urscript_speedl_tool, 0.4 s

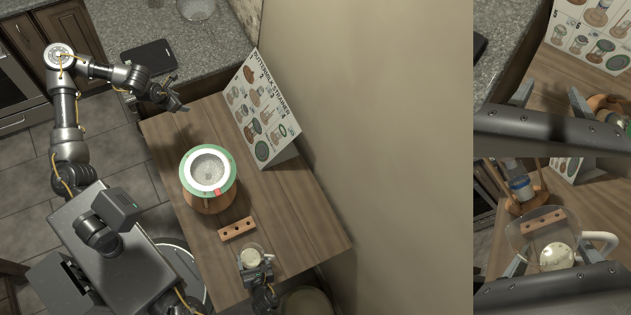R 96 1518 234, -19 53 83, 97 0 23, 84. L -180 1355 801, 43 84 32, 60 0 -80, 68. Base. Camera 1592, 3 92 39, 100 -3 0

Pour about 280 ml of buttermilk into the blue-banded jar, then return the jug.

speedl(in_tool([0.000, 0.000, 0.000, 0.00, 0.00, 0.00]), a=5) # right
rq_move(6) # right
speedl(in_tool([0.000, 0.000, 0.000, 0.00, 0.00, 0.00]), a=5) # left
rq_move(97) # left
set_base([0.000, 0.000, 0.000])
